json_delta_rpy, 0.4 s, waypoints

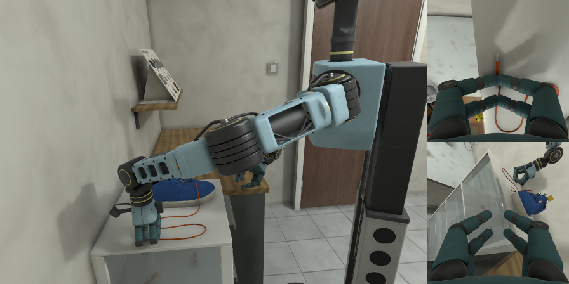R 356 -15 9, 36 88 -31, 63 2 78, 19, tips 19 -18 131, 19 18 131, -19 18 131, -19 -18 131. L 516 385 0, -6 -3 -100, 44 -90 0, 0, tips 19 5 109, 19 -6 109, -19 -5 108, -19 5 108. Base. Camera 112 880 500, 36 -88 -33, -93 -36 -5

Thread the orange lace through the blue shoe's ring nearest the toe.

{"right": {"position": {"x": 0.0, "y": 0.1, "z": 0.0}, "thumb": {"thumb_x": 0.0, "thumb_y": 0.4, "thumb_z": 0.1}, "index": {"index_x": 0.0, "index_y": -0.6, "index_z": 0.4}, "middle": {"middle_x": 0.0, "middle_y": -0.6, "middle_z": 0.4}, "ring": {"ring_x": 0.0, "ring_y": 0.5, "ring_z": 0.4}}, "left": {"position": {"x": -7.3, "y": -8.7, "z": 19.4}, "rotation": {"roll": 1.0, "pitch": -0.1, "yaw": -3.5}, "thumb": {"thumb_x": 0.0, "thumb_y": -6.3, "thumb_z": -4.5}, "index": {"index_x": 0.0, "index_y": 10.6, "index_z": -8.2}, "middle": {"middle_x": 0.0, "middle_y": 9.3, "middle_z": -7.4}, "ring": {"ring_x": 0.0, "ring_y": -9.4, "ring_z": -7.4}}, "base": {"forward": -0.2, "left": -0.1, "turn_left": 0.0}}
